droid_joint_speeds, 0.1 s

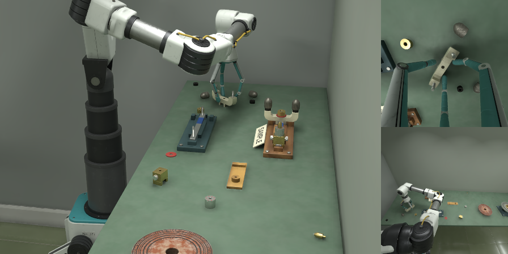R joints 71 21 -77 94 -109 96 -154, 468 34 31, -1 0 -100, 72 69 -1, 50, tips 0 -32 200, 27 16 199, -27 16 200. Torso joints 373. Base. Camera 481 -2004 795, -6 91 -40, 100 7 -1

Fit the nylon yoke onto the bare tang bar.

[0.00, 0.00, -0.01, -0.01, -0.01, -0.01, 0.00, 0.71, 0.000, 0.000, 0.000, 0.000, 0.000, 0.000, 0.000, 0.000, 0.000, 0.000, 0.000, 0.000, 0.00]
